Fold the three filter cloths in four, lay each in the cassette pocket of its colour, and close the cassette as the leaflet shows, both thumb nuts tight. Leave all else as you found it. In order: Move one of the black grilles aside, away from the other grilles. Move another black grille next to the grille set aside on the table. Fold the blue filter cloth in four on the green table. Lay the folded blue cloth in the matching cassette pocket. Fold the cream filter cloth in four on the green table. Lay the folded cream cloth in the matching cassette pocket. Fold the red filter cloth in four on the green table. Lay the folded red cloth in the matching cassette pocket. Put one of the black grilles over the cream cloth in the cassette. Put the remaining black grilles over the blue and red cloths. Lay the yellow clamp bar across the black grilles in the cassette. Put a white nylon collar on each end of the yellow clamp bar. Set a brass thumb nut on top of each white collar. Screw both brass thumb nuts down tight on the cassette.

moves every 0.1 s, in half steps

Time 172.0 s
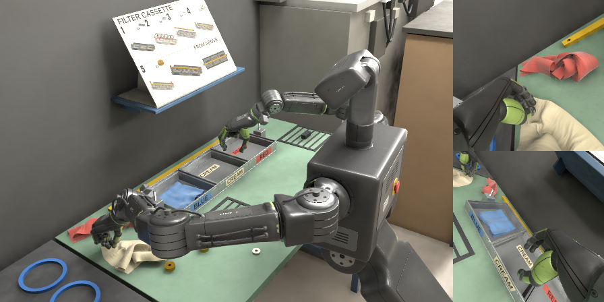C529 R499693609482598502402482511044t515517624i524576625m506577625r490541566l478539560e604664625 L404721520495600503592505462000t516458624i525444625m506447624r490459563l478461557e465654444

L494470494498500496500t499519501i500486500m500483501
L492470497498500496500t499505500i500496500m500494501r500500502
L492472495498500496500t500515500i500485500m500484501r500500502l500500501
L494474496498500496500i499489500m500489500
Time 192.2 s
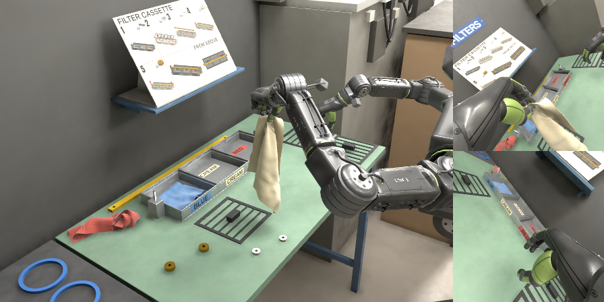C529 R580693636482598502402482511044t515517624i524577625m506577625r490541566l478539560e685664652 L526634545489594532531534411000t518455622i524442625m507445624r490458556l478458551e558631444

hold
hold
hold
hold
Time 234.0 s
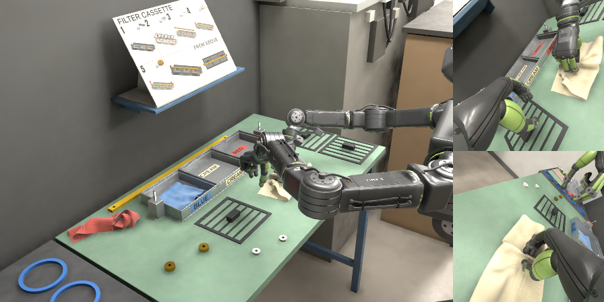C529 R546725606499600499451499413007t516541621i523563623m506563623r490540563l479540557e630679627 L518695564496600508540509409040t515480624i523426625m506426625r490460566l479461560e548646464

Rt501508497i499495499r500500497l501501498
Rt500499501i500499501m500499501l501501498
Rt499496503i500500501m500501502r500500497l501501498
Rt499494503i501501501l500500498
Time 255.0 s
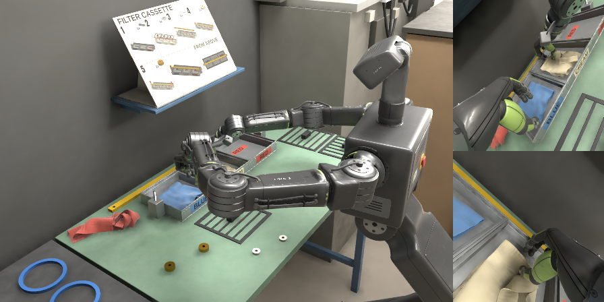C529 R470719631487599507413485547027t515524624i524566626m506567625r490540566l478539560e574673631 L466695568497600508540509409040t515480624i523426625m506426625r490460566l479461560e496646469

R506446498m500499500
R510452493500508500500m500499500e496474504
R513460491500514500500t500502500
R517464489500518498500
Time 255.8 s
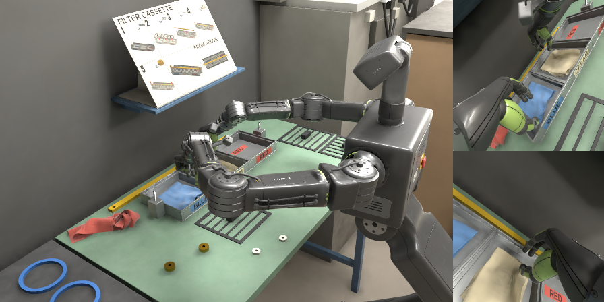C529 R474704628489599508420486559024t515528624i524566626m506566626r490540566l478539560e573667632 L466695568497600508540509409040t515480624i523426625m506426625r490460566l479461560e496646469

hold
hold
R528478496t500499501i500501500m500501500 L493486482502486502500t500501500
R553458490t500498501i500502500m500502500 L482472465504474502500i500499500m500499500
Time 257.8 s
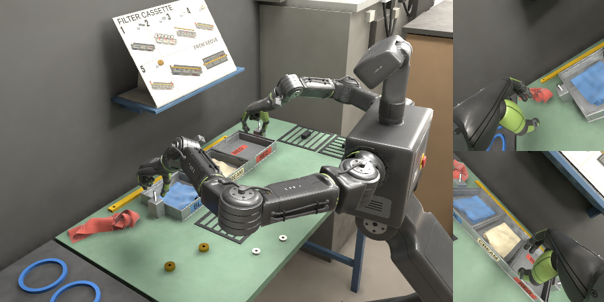C529 R519683623487599505408486536040t515520625i524575626m506574626r490540566l478539560e608661654 L440683536483598511584520450045t514483624i523423625m506423625r490460566l479461560e503644450

hold
L502496502
R502496502
hold
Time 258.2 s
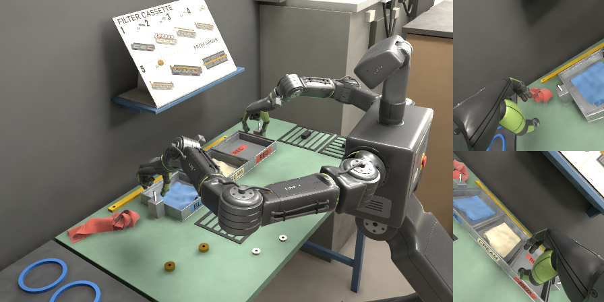C529 R519683623487599505408486536040t515520625i524575626m506574626r490540566l478539560e608661654 L440683536483598511584520450045t514483624i523423625m506423625r490460566l479461560e503644450

hold
hold
B501503500
B503513500
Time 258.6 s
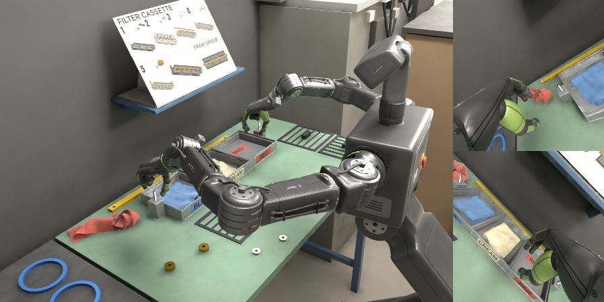C529 R518683623487599505408486536040t515520625i524575626m506574626r490540566l478539560e608660654 L439682536482598511584521449045t514483624i523423625m506423625r490460566l479461560e503644450

B506526500
B509538500
B511547500
B512553500
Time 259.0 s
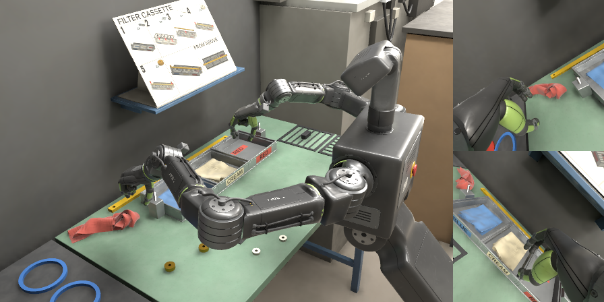C529 R505683610487599505408486536040t515520625i524575626m506574626r490540566l478539560e597660643 L426683523483598511584520450045t514483624i523423625m506423625r490460566l479461560e492644439

B512554500
B511551501
B510544501
R506498504 B508535500
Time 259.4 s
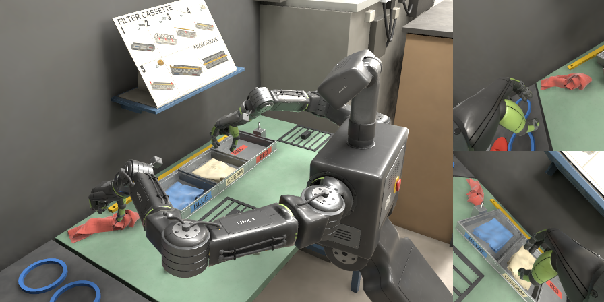C529 R490683593487599505408486536040t515520625i524575626m506574626r490540566l478539560e582660627 L411683506483598511584520450045t514483624i523423625m506423625r490460566l479461560e476644422

B505523500
hold
hold
hold
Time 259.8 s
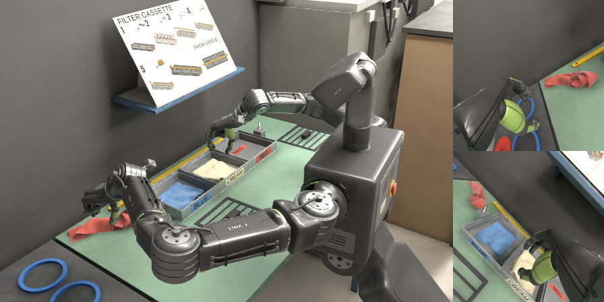C529 R488683591487599505408486536040t515520625i524575626m506574626r490540566l478539560e578661623 L409682505482598511584521450045t514483624i523423625m506423625r490460566l479461560e472644418

hold
L496502494500500500500
hold
hold
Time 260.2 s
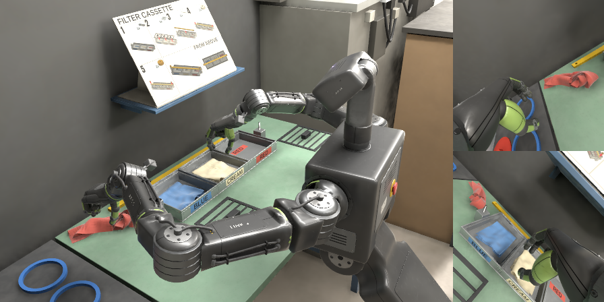C529 R487683591487599505408486536040t515520625i524575626m506574626r490540566l478539560e578660623 L409683504482598511584521449045t514483624i523423625m506423625r490460566l479461560e472644418

L504496500
hold
hold
B501500500
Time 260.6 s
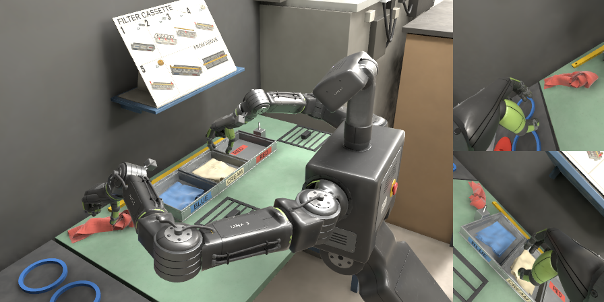C529 R488683591487599505408486536040t515520625i524575626m506574626r490540566l478539560e578660623 L409683504482598511584521449045t514483624i523423625m506423625r490460566l479461560e472644418

B508500500
B521500500
B533500500
B538500501
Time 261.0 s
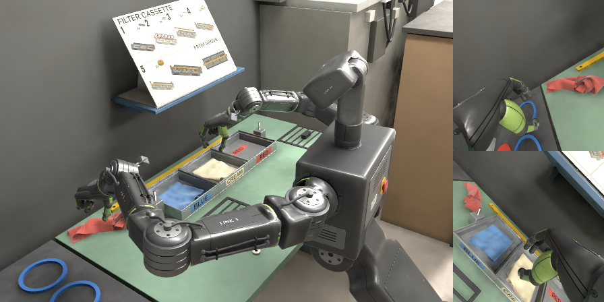C529 R480682596487599505408486536040t515520625i524575626m506574626r490540566l478539560e571661627 L401682509482598511584521450045t514483624i523423625m506423625r490460566l479461560e465644422

B534500501
B522500500
hold
hold
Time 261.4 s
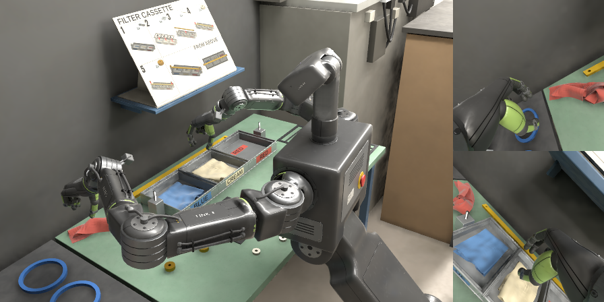C529 R472683601487599505408487536040t515520625i524575626m506574626r490540566l478539560e562660632 L393683514483598510584520450045t514483624i523423625m506423625r490460566l479461560e457644427

hold
hold
hold
hold
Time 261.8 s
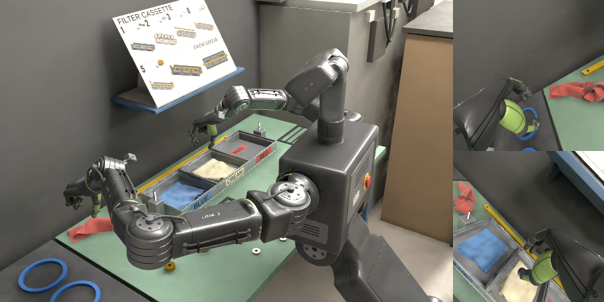C529 R472683600487599505408486536040t515520625i524575626m506574626r490540566l478539560e562661632 L394683513482598510584520449045t514483624i523423625m506423625r490460566l479461560e457644427

hold
hold
hold
hold
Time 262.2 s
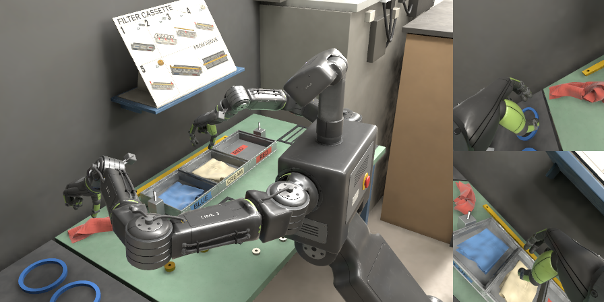C529 R473683600487599505408486536040t515520625i524575626m506574626r490540566l478539560e562660632 L394683513482598511584521450045t514483624i523423625m506423625r490460566l479461560e457644427

R512500503500496500500 L499514520500486496500
R522500505500494500500 L499530540499472492500i500501500m500501500
R528498506500492500500 L501536550497468492500
R528498506500492500500 L501536548497466492500t501499500i500499500
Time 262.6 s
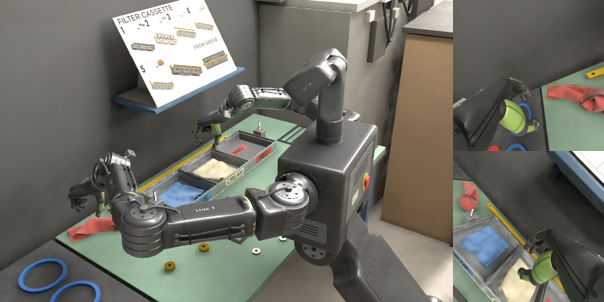C529 R476683601487599505406486532040t515520625i524575626m506574626r490540566l478539560e567661633 L393688520486599507592516464045t514483624i523424625m506423625r490460566l479461560e453644436

R528498504500492500500 L499534546497466492500i500501500m500501500
R528498502500492500500 L499534544497466492500i501500500
R528498502500492500500 L499534544497468492500t500495499i500502500m500503499r500500499l500500499
R528498504500492500500 L501536544497468492500t500499500i500499500m500501500r499500500l501500500
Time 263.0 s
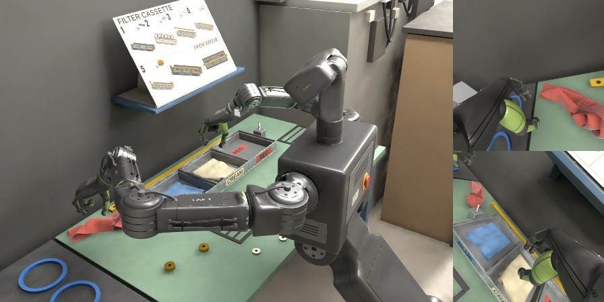C529 R482683602486599504404486526040t515520625i524575626m506574626r490540566l478539560e574661634 L393697531492600502599508491040t515480624i524424625m506425625r490460565l479461559e449646453

R528498504500492500500 L499536546500466494500t500496499i500502500m500502499e494510589
R528498504500492500500 L499534546500466494500t500501500i500500501m500499500r500500501e500512588
R526498504500492500500 L499534544497468492500t500496500i500502500m500502500r500500499l500500499e506516590
R524498502500492500500 L499532540497470492500t500502501i500501500m500500501r500500501l499500500
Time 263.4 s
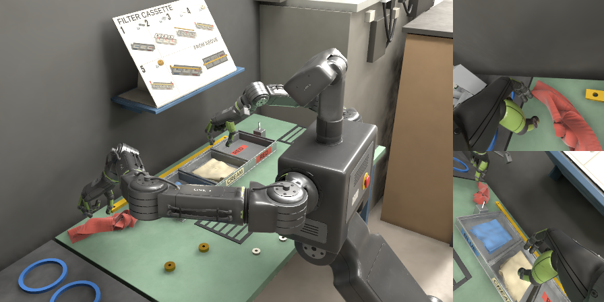C529 R488683603486599503403486521040t515520625i524575626m506574626r490540566l478539560e581660635 L393705540497600500599503513039t515479624i524425626m506426625r490460566l479461559e449649472

R516498501 L500518524500482496500l499500500
Lm500499500r500500501l500500501
L500498496t500501500l501500500
L500498496500500500500
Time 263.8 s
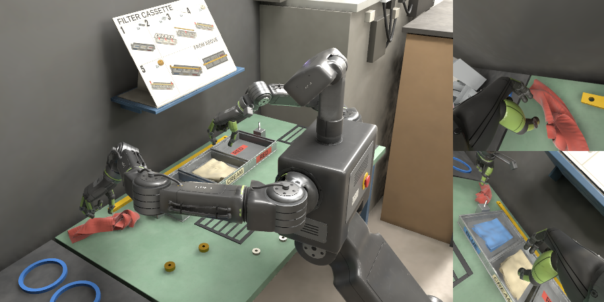C529 R489683603486599503403486519040t515520625i524575626m506574626r490540566l478539560e584660635 L393707543499600500598501521040t515481625i524426625m506426625r490460566l479461560e450651478

hold
hold
L502498498
hold
R500498496
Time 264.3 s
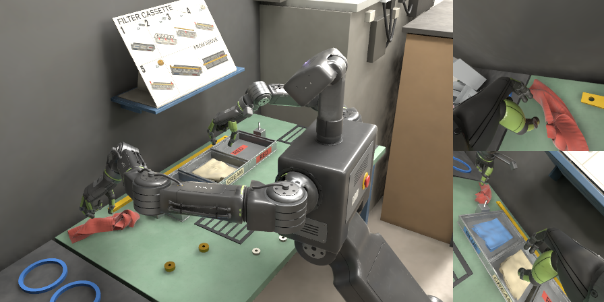C529 R489683603486599503403486519040t515520625i524575626m506574626r490540566l478539560e584660635 L393707543499600499598501521040t515481625i524426625m506426625r490460566l479461559e450651479

hold
hold
hold
L502504500498500496500t500496499i500501500m500501500
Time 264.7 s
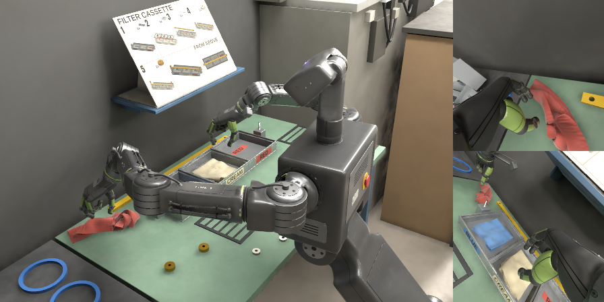C529 R489683603486599503403486519040t515520625i524575626m506574626r490540566l478539560e583660635 L393707543500600499598500521040t515481625i524426625m506426625r490460566l479461559e450651479

L502510500494500494500t501488498i500505499m500505499r500500497l500500498
L504514500493500492500t500495500i500505500m500505500r500500499l500500501
L504514500493500492500t500497500m500504500l500500501
L502512500491500493500t499499501i500503501m500504501r500500501
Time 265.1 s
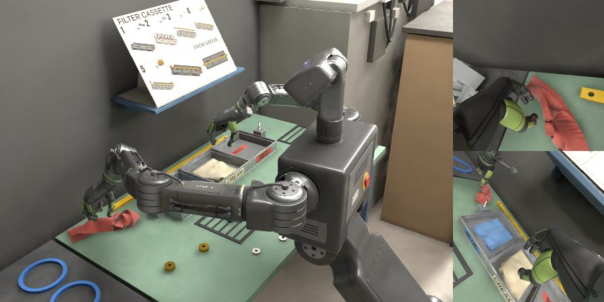C529 R489683603486599503403486519040t515520625i524575626m506574626r490540566l478539560e583660635 L393711543505600494598496521028t516474624i524430625m506431625r490460565l479461560e451652483

L502512500491500493500i500504500m500504500r500500501
L502514500493500492500t500497500i500505500m500505500
L502514500493500492500t500496500i500506500m500505500
L502518500t500496500i500505500m500504500
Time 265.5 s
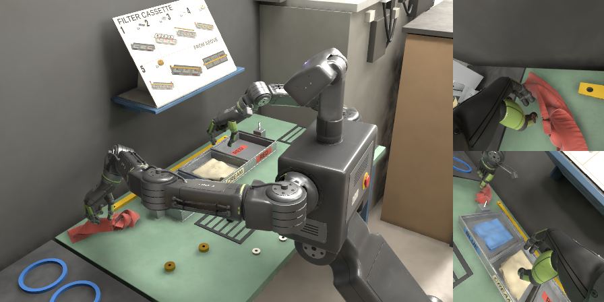C529 R489683603486599503403486519040t515520625i524575626m506574626r490540566l478539560e583660635 L393714544511599488597491521019t515470624i524437626m506437625r490460566l479461560e453654488

L502522498498500498500t500493498i500503499m500503499r500500499l500500499
L502526496t500498500i500501500m500501500r501500500
L502524496t501493498i499504499m500504499r500500499
L502518496t501487496i499508498m500507497r500500497l501500497
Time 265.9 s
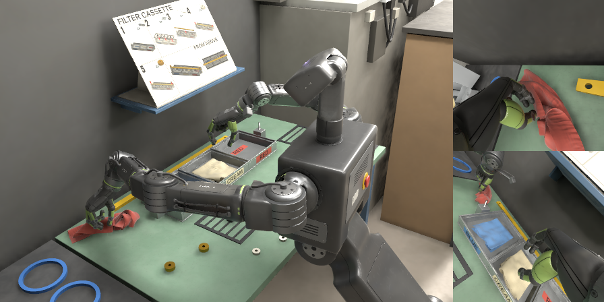C529 R489683603486599503403486519040t515520625i524575626m506574626r490540566l478539560e583660635 L393720543512599488597491521009t516464623i523440625m506440625r490460565l478461559e454658490

L502512496t500499500i500501500m500501500r499500500l501500500
L502508496t499507502i501496501m500497501
L502508496t499510503r500500502
L502508496m500498501l500500501
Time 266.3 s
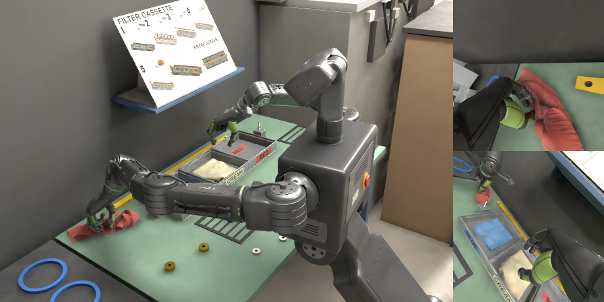C529 R489683603486599503403486519040t515520625i524575626m506574626r490540566l478539560e583660635 L394722543512599488597491521013t515467624i524439625m506439625r490460566l479461559e454659490

L502506496
L502504496
L502502496
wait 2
L503502490i500499501
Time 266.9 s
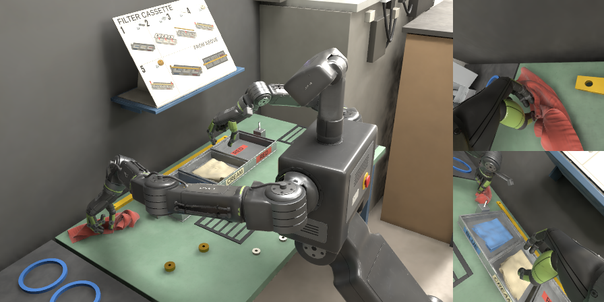C529 R489683603486599503403486519040t515520625i524575626m506574626r490540566l478539560e583660635 L393723543511599488597491521014t515468624i524439625m506439625r490460566l479461560e454660490

L505502484
L505502480
L505502478i500498501
L505502480i500497501
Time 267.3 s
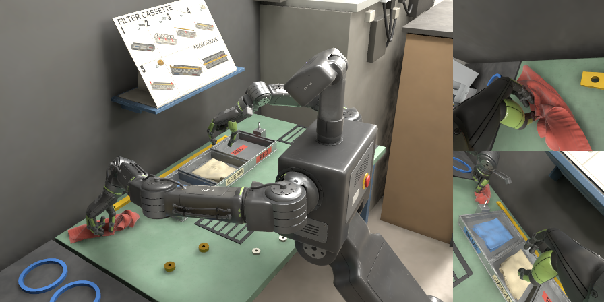C529 R489683603486599503403486519040t515520625i524575626m506574626r490540566l478539560e583660635 L394723540511599488597492521013t515468624i523440625m506439625r490460566l479461560e452659485

L505504480
L505504480i500496501e497494480
L505504480i501496501
L505504480
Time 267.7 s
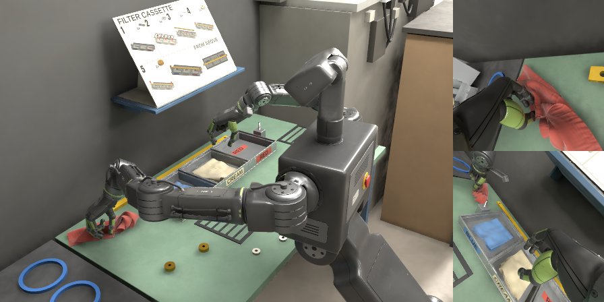C529 R489683603486599503403486519040t515520625i524575626m506574626r490540566l478539560e583660635 L395723537511599488597492521014t515468624i523440625m506439625r490460566l479461560e451658481

L505504480i501496501
L505504478
L505504480
hold
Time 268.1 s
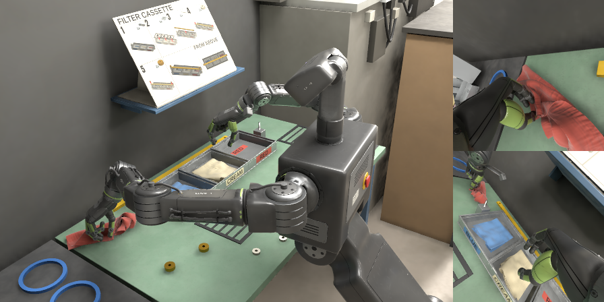C529 R489683603486599503403486519040t515520625i524575626m506574626r490540566l478539560e583660635 L395723533511599488597492521014t515468624i524439626m506439625r490460566l479461560e450657477

hold
L502506494i500496500
hold
L502504496
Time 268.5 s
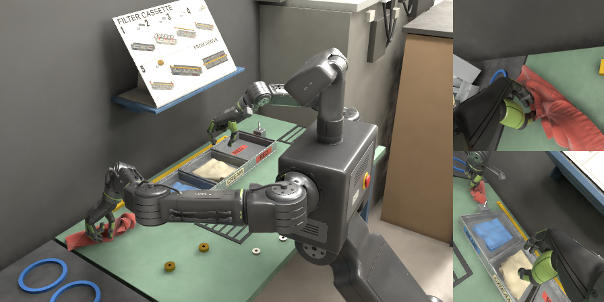C529 R489683603486599503403486519040t515520625i524575626m506574626r490540566l478539560e583660635 L395723533511599488597492521014t515468624i523439625m506439625r490460566l479461560e450657477

L502494496
L502484496500500500500t500503500i501493501m500497500
L500484496504500504500
L500490496506500506500t500505500i500497500m500494500
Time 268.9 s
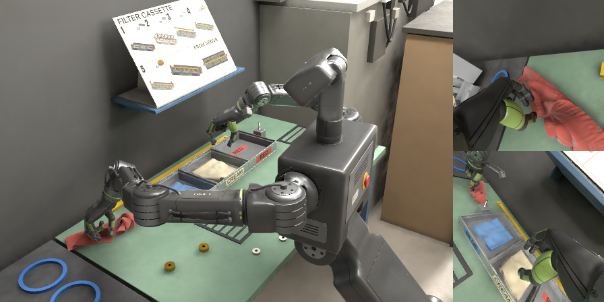C529 R489683603486599503403486519040t515520625i524575626m506574626r490540566l478539560e583660635 L395721532510599490597493521021t515470624i524432626m506436625r490460566l479461560e450657475

L500496496509500507500t500504500
L500498498509500507500t500506500i499498500m500494500
L498500496507500508500i500498500
L500498498507500510500t500505500i500496500m500495500
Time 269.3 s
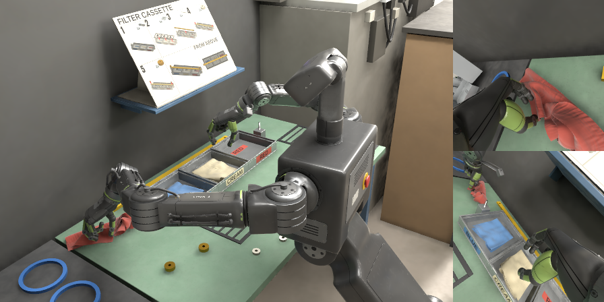C529 R489683603486599503403486519040t515520625i524575626m506574626r490540566l478539560e583660635 L394721532504600495598497521031t515476624i524430626m506430625r490460566l479461560e449657471

L500498498509500509500t500504500i500496500
L500500496509500507500
L500504498m500499500
L500506500
